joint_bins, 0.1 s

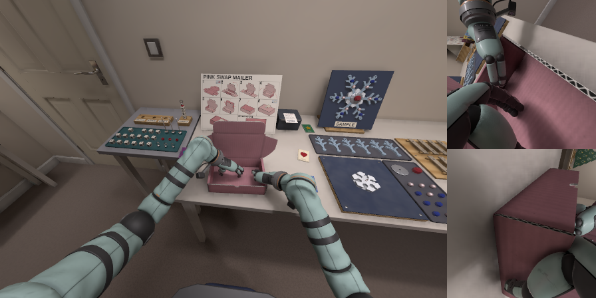R joints 25 13 -13 107 50 -70 -60, 556 -103 21, 77 -9 -63, 8 100 -4, 7, tips 14 30 104, 17 48 104, 4 50 104. L joints 48 14 -19 85 82 -99 -25, 542 28 15, 18 0 -98, -4 100 -1, 61, tips 10 -4 105, 16 -77 105, 3 -79 105. Torso joints 192. Base. Camera 173 8 535, 71 8 -70, 10 -99 -2

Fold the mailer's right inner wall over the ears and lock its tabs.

128 128 128 128 128 128 128 1 128 128 128 128 128 128 128 128 128 128 128 128 128 128 128 128 209 128 128 128 128 128 128 128 128 128 128 128 128 128
